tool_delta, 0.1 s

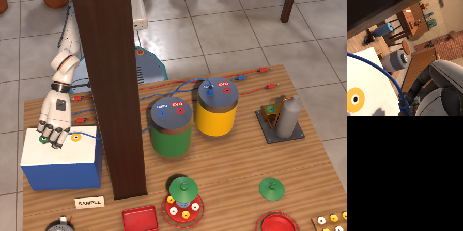R -429 1317 884, -45 86 -24, 27 -12 -96, 4, tips 25 49 155, 25 84 156, 9 65 88, -14 62 78, -32 60 71. Base. Camera 1563, 1 79 61, 100 -1 0

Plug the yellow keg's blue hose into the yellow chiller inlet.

R502494496500514508496t502513493i502489495m500500500r500500500l501499501 B500500500
